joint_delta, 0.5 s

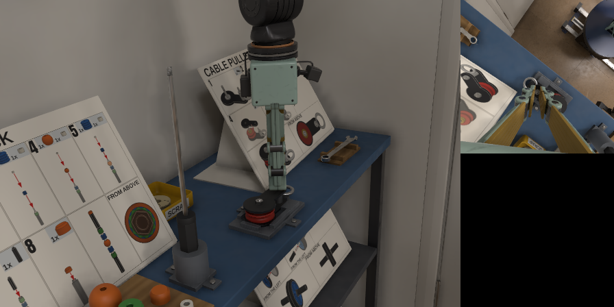R joints 22 42 108 0 30 -52, 720 -277 71, 0 0 -100, -50 87 0, 12. Torso joints 47. Camera 272 506 495, 54 -75 -38, -83 -56 -7

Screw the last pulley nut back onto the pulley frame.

R500500499501501970488
